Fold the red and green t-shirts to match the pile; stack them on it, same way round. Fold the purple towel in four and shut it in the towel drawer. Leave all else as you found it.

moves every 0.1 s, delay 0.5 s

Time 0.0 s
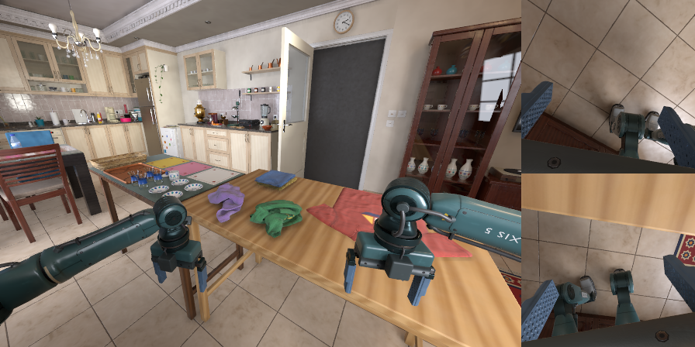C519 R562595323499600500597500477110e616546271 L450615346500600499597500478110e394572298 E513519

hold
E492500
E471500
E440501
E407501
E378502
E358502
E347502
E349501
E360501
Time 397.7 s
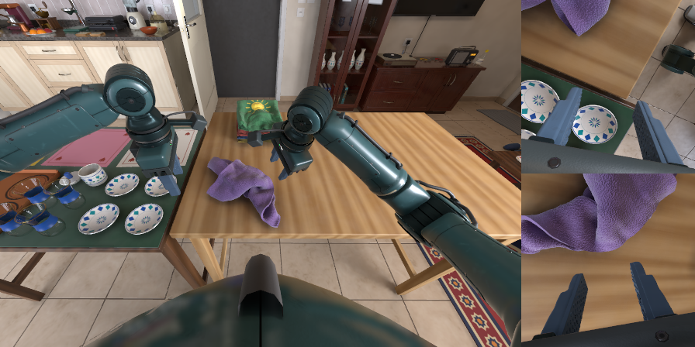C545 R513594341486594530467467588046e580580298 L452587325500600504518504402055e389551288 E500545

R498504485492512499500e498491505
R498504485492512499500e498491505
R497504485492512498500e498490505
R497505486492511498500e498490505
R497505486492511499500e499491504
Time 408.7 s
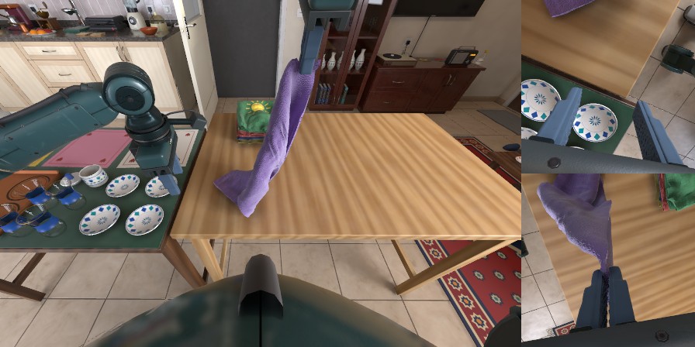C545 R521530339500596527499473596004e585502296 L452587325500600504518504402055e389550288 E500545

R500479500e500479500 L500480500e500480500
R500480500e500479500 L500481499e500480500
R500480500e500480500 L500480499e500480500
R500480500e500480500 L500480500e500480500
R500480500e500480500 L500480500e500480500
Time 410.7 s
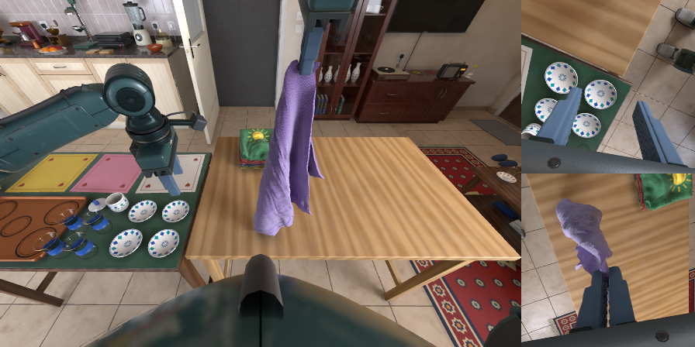C545 R521530339500596527499473596004e585503296 L452587325500600504518504402055e389551288 E500545

hold
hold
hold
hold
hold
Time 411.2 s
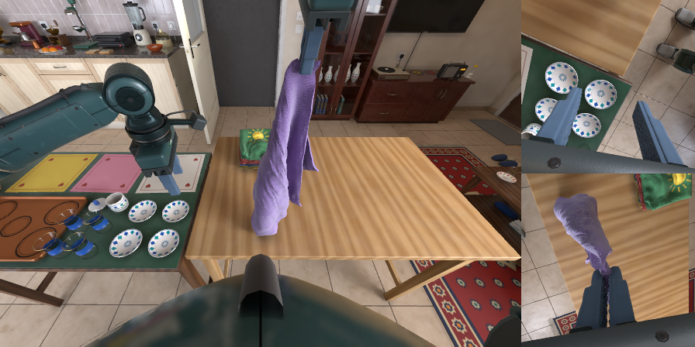C545 R521530339500596527499473596004e585503296 L452587325500600504518504402055e389551288 E500545

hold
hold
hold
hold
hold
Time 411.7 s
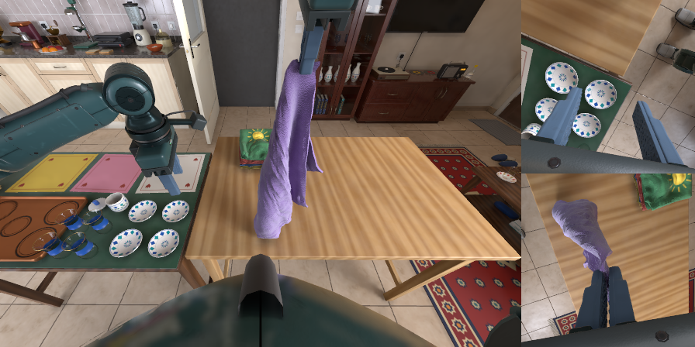C545 R521530339500596527499473596004e585503296 L452587325500600504518504402055e389551288 E500545

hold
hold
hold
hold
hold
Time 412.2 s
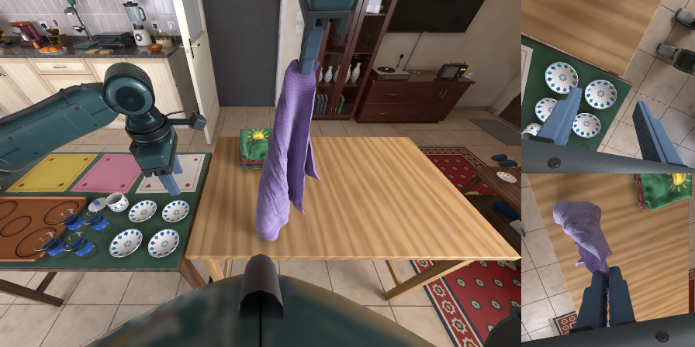C545 R521530339500596527499473596004e585503296 L452587325500600504518504402055e389551288 E500545

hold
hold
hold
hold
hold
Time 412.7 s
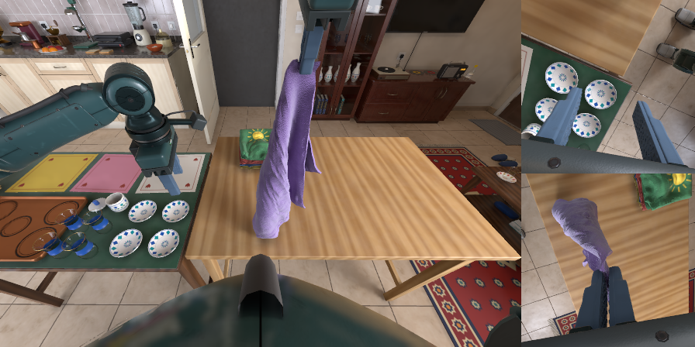C545 R521530339500596527499473596004e585503296 L452587325500600504518504402055e389551288 E500545

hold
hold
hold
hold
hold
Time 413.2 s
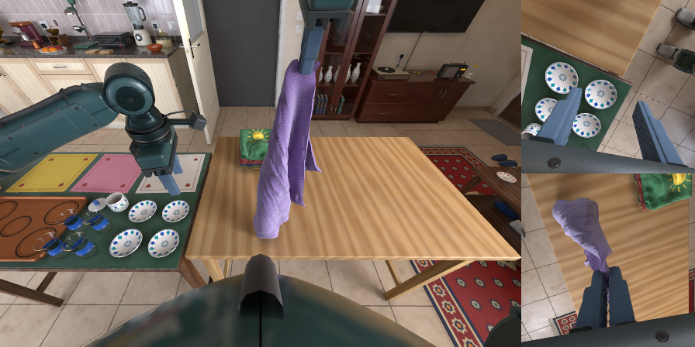C545 R521530339500596527499473596004e585503296 L452587325500600504518504402055e389551288 E500545

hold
R500500500
hold
hold
hold
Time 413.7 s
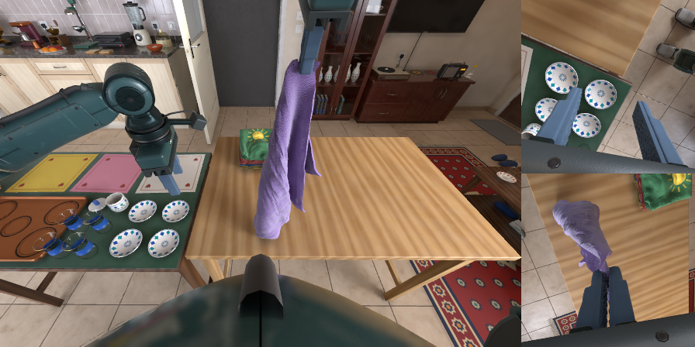C545 R521530339500596527499473596004e585503296 L452587325500600504518504402055e389551288 E500545

hold
hold
hold
hold
hold
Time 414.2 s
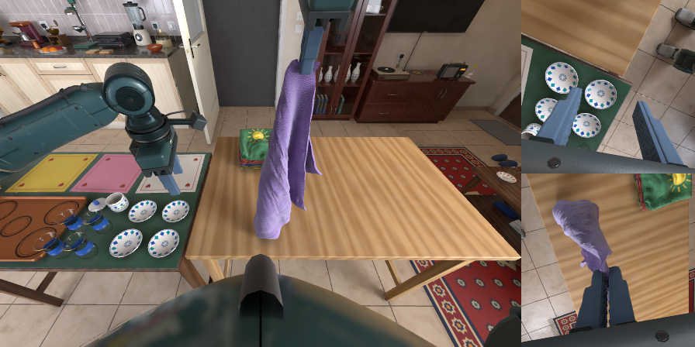C545 R521530339500596527499473596004e585503296 L452587325500600504518504402055e389551288 E500545

hold
hold
hold
hold
hold
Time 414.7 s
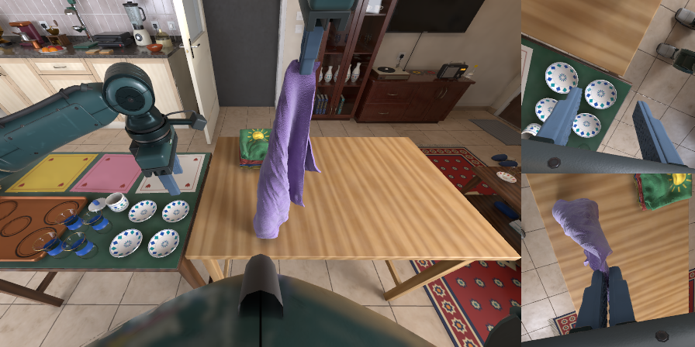C545 R521530339500596527499473596004e585503296 L452587325500600504518504402055e389551288 E500545

hold
hold
hold
hold
hold
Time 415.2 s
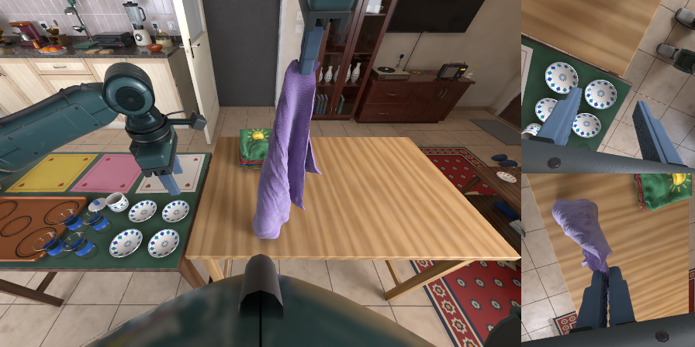C545 R521530339500596527499473596004e585503296 L452587325500600504518504402055e389551288 E500545

hold
R500495502500505501500 L500500501500499497526
R500491503501510503500 L501500501500499494500
R499488504501512503500 L500500501500499493500
R499488504501511503500 L501499501501499493500
R500489505501511504500 L501499501501499493500
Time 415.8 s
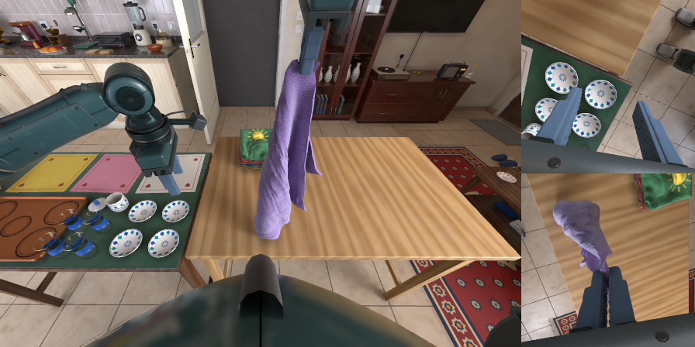C545 R521530339500596527499473596004e585503296 L452587325500600504518504402055e389551288 E500545

R501489505501512504500 L501500501500499492500
R500489504501512504500 L501500502500499492500
R499489504501512503500e495488494 L501500502500498493500
R499493504501513504500e497486492 L501500501501498493500
R500496503500514505500e499490493 L502500500502498493500
